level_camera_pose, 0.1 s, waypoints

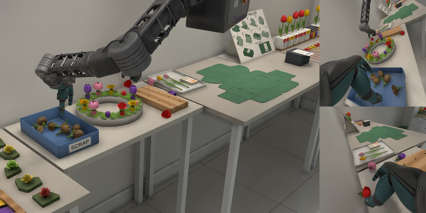R -116 802 2042, -27 77 57, 96 25 12, 36, tips 15 12 125, 15 81 126, 6 44 74, -10 41 66. L -322 699 1450, 0 100 1, -13 1 -99, 48, tips 15 -4 124, 15 -89 125, 6 -44 74, -10 -40 66. Base. Camera 866, 2 43 90, 100 -4 0
R471701760473577557596525512036t500500500i500500500m500500500r500500500 L420675613500600501487501401048t500500500i500500500m500500500r500500500 B500500500

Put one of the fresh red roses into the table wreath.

R471702760472576558596520519035i500499500 Li500499501r500500499
